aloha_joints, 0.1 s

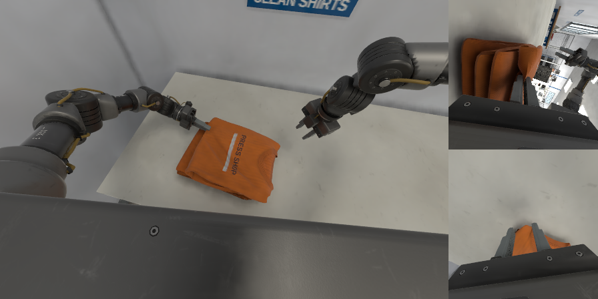R joints 103 43 -109 120 -68 -6 48, 493 -255 172, 18 10 -98, -87 -45 -21, 36. L joints 69 31 -101 64 -30 60 -56, 542 118 83, -27 -91 -31, -9 -30 95, 5. Torso joints 766. Base. Head 5 60. Camera 117 6 645, 50 4 -87, 9 -100 0
[1.202, 0.549, -1.760, 1.116, -0.532, 1.054, -0.984, 0.04, 1.791, 0.748, -1.907, 2.098, -1.189, -0.106, 0.845, 0.33, 0.766, 0.000, 0.000, 0.000, 0.088, 1.046]

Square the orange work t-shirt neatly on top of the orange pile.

[1.207, 0.553, -1.769, 1.104, -0.532, 1.070, -0.990, 0.00, 1.791, 0.747, -1.907, 2.098, -1.189, -0.106, 0.845, 0.33, 0.766, 0.000, 0.000, 0.000, 0.087, 1.046]
